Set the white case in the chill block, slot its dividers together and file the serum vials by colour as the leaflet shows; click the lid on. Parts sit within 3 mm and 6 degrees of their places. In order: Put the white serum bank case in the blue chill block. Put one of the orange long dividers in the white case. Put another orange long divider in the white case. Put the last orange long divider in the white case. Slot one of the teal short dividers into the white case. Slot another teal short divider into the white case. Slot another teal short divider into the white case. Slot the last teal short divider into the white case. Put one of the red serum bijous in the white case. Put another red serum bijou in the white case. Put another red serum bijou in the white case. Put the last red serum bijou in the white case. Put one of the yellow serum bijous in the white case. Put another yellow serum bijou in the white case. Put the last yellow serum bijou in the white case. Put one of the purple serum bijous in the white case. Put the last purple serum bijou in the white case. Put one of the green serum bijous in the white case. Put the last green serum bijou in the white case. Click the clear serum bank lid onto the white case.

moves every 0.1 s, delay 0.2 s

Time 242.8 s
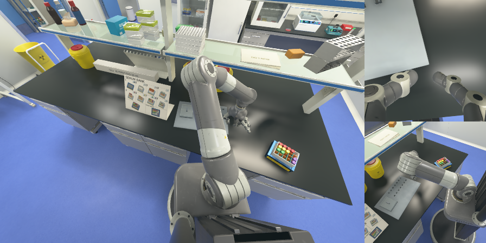C556 R591691376504600498590495457024t500475676i530616664m500523678r470625657e513567343

R456500529500495501500i500504496e475507493
R455500529501495500500e474509493
R455500528501495500500i500504496e477509493
R455500527500496501500i500503497
R456500527500496501500
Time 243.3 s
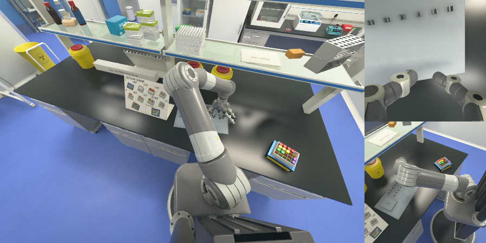C556 R566691391505600498593495465024t500475676i530621660m500523678r470625657e498570339

R456500528500495501500
R455500528501495500500i500503497
R456501528501496500500
R456501527500496501500i500503497
R458502527500495501500i500503497
